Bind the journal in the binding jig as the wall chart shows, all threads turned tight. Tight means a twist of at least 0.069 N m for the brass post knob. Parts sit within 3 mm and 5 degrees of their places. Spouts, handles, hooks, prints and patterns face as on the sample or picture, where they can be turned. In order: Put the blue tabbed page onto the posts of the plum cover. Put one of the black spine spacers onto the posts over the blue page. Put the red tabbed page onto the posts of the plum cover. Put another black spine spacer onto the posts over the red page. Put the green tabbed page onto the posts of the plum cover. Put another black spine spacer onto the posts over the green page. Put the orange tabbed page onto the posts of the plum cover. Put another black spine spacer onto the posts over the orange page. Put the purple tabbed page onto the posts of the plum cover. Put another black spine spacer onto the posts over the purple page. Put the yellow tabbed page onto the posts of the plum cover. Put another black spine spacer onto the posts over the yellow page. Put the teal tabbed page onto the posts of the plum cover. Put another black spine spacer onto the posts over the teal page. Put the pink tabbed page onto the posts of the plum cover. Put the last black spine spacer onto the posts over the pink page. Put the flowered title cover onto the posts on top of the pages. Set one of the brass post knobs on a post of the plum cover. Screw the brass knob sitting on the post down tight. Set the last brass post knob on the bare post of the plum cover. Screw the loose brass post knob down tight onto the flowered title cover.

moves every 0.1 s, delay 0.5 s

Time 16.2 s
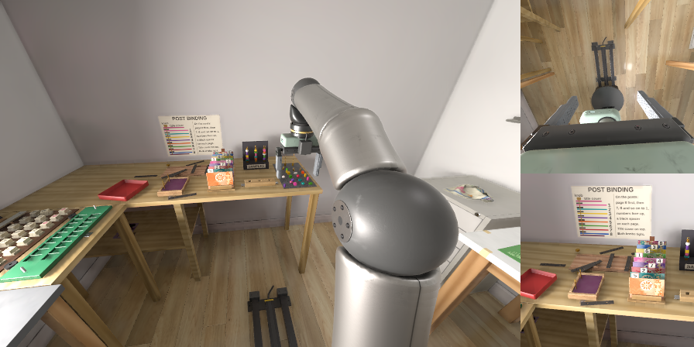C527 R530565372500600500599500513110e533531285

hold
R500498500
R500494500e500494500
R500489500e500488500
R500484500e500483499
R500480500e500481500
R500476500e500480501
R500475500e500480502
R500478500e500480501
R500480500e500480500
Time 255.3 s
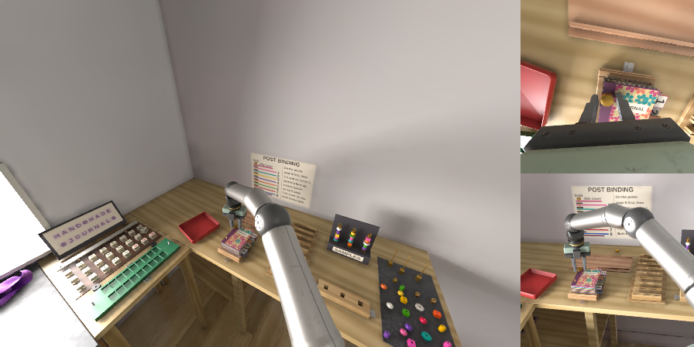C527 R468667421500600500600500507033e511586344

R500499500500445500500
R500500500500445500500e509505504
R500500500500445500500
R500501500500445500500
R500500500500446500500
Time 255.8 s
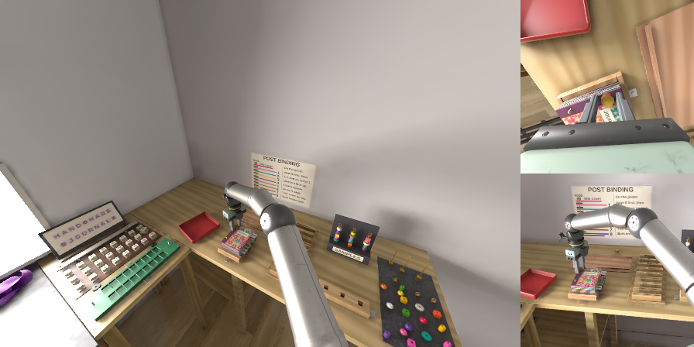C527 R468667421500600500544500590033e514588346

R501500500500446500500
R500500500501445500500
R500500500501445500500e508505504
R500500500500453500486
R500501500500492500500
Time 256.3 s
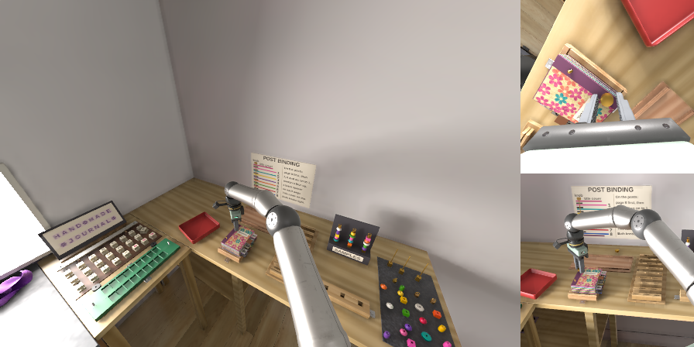C527 R469668421500600500453500589033e518591348

R500500500500533500500
R500500500500551500500
R500500500500555500500
R500500500500555500500
R500500500500555500500
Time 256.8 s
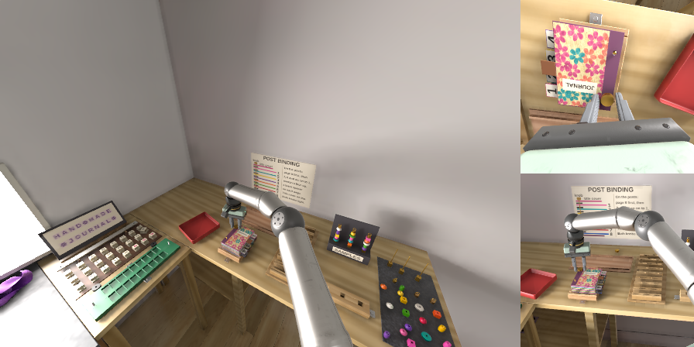C527 R469668421500600500403500524023e521593349

R500500500500555500500e496497498
R500500500500555500500
R500500500500555500500
R500500500500555500500
R500500500500556500500
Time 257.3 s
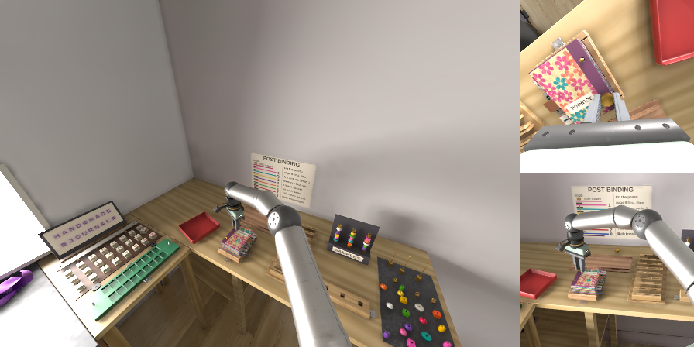C527 R469668421500600500459500591023e517590347

R500500500500556500500
R499500500500555500500
R500500500500555500500
R500500500500555500500
R500500500500555500500e495499498
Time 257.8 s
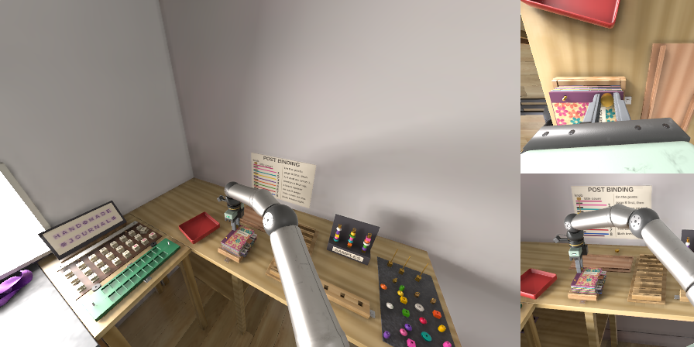C527 R469668421500600500558500581024e514587345

R500500500500555500500
R500500500500555500500
R499500500500555500500
R499500500500555500500
R500500500500555500500
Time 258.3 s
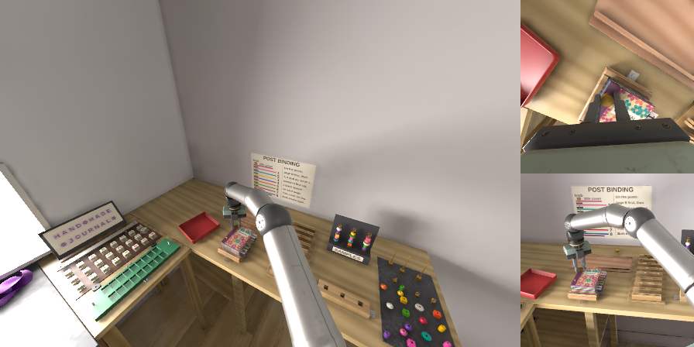C527 R469668421500600500599500490023e509586343

R500500500500555500500
R500500500500555500500
R500500500500552500500
R500500500500532500500
R500500500500511500500
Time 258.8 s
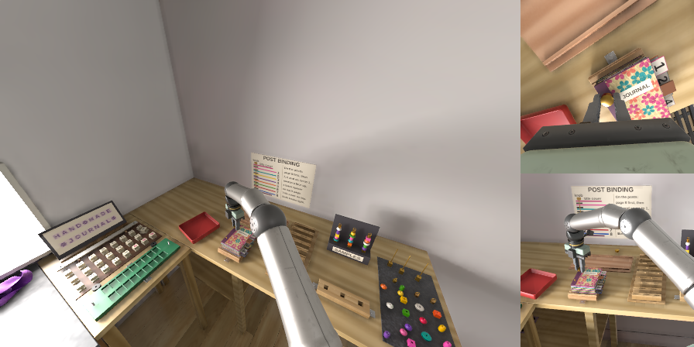C527 R468668421500600500542500409024e504585341

hold
hold
R500501500500477500510
R500501500500454500500
R501500500500447500500
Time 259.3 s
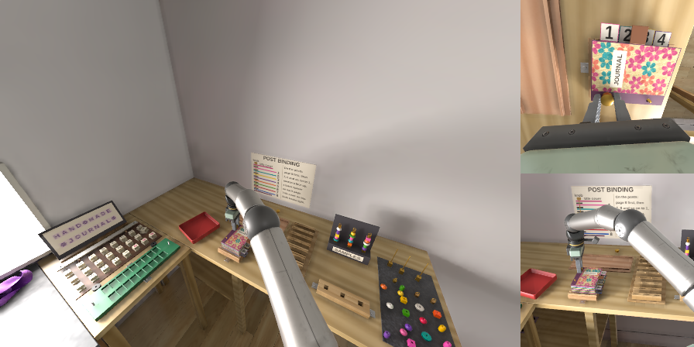C527 R468668421500600500464500407023e501585340

R500500500500446500500e511500503
R500500500500445500500
R500500500500446500500
R500500500500446500500
R500500500500446500500
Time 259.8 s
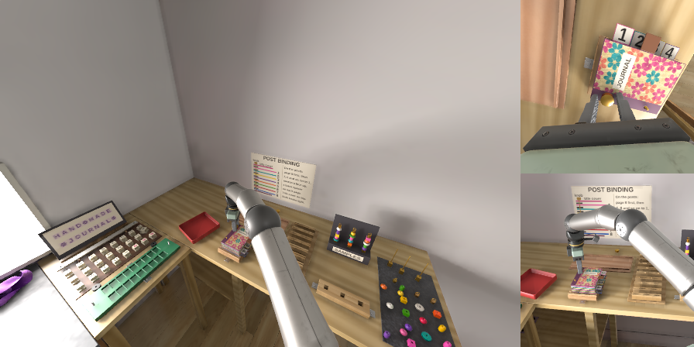C527 R468668421500600500517500401033e503585341

R501500500500446500500
R500500500500445500500
R500500500500445500500e511504505
R500500500500445500500
R501500500500446500500
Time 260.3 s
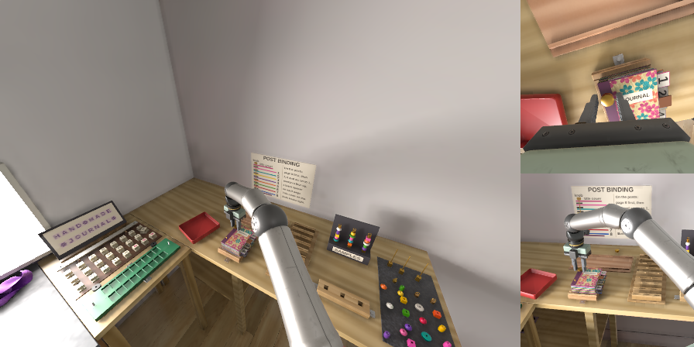C527 R468668421500600500589500455033e508586343

R499500500500446500500
R500500500500446500500
R500500500500445500500
R500501500500445500500
R500502500500446500500
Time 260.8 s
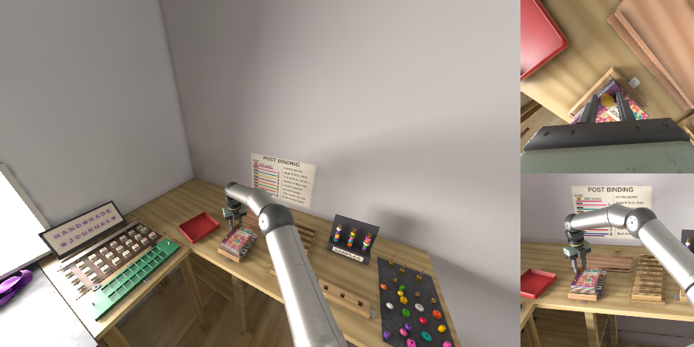C527 R469668421500600500584500555033e513587345

R500502500500446500500
R500502500500446500500
R501503500500445500500e509508504
R501504500500445500500
R502504501500446499500
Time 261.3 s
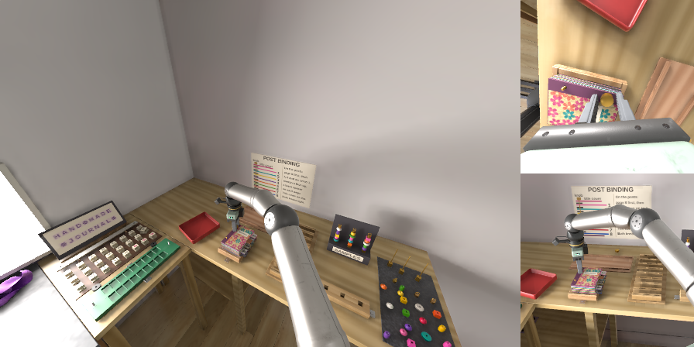C527 R468668421500600500485500599033e517590347

R501504501501453499486
R501504501500491500500
R500504501500532500500
R500504501500551500500
R500504501501555500496e497497499
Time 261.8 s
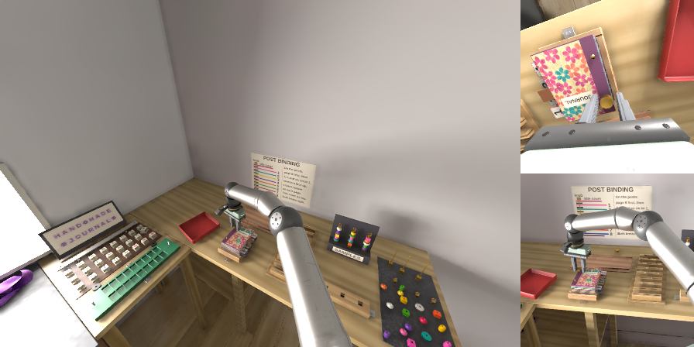C527 R468668421500600500411500546033e520593349

R500504501500555499500
R501504501500555500500
R501504501500555500500
R501504500500555499500
R501504500500555499500
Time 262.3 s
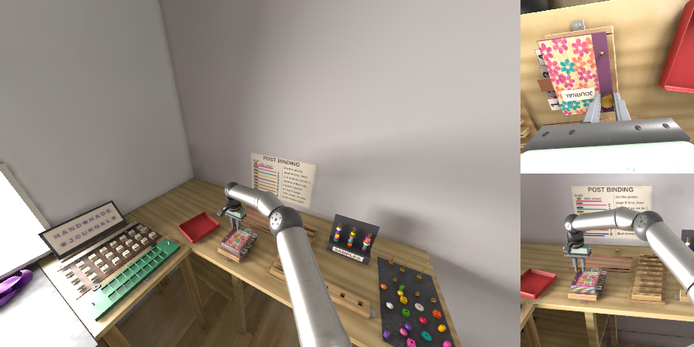C527 R468668421500600500425500567023e519592348

R501504500500556500500
R501504500500556500500
R501504499500555499500
R501504499500555499500
R500504499500556500500e494497498
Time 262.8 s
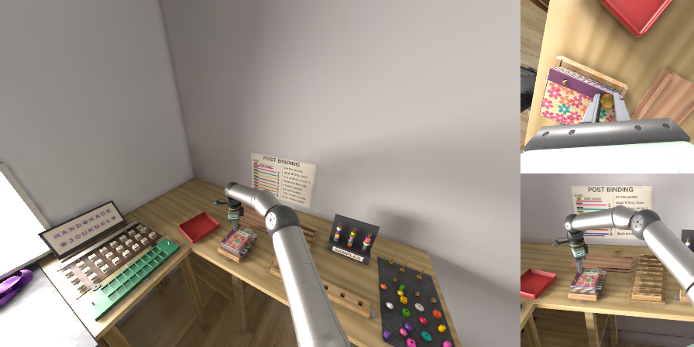C527 R468668421500600500528500596023e515589346

R500504499500556500500e494498499
R500504499500555500500
R500503499500555500500
R499504499500555500500
R499504499500555500500
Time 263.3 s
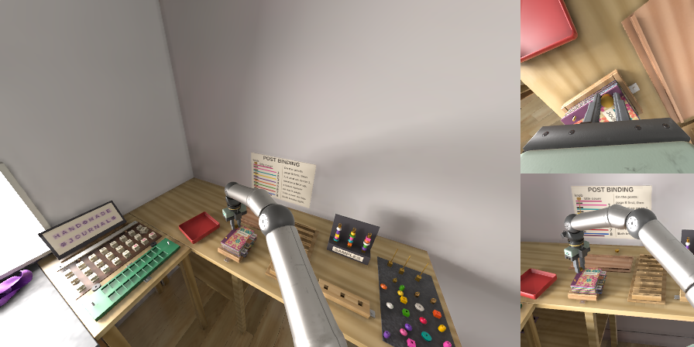C527 R468668421500600500593500536023e511587345

R499503499500556500500
R499503499500556500500
R499503499500555501500
R498503500500556501504
R498503500500553500500
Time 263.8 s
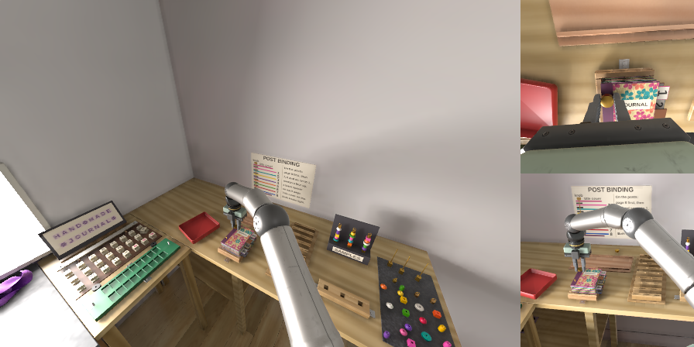C527 R469668421500600500573500431023e506586342

R499503500500538500500
R499503500501521500500
hold
R498503500500504500500
hold
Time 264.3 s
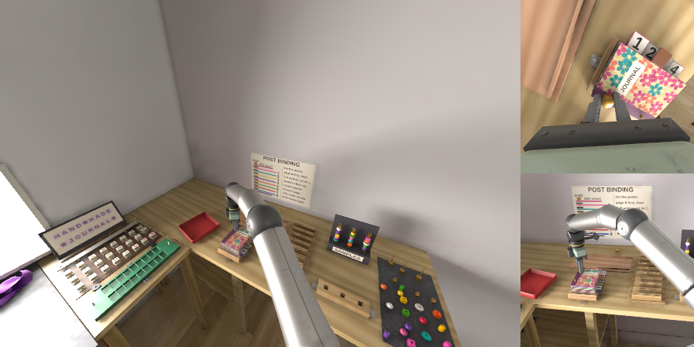C527 R469668421500600499490499401023e502585341

hold
R499502501500509500500e503501501
R499500501500517500500
R498500501501519501500
R498499501501518501510
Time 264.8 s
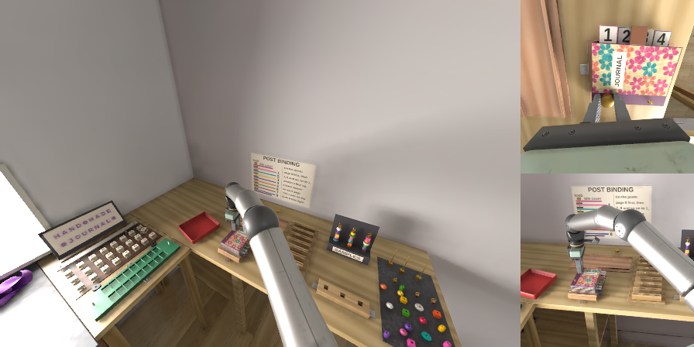C527 R469668421500600500464500407023e501585340

R498499501501513500500
R499499501501507500500
hold
hold
hold
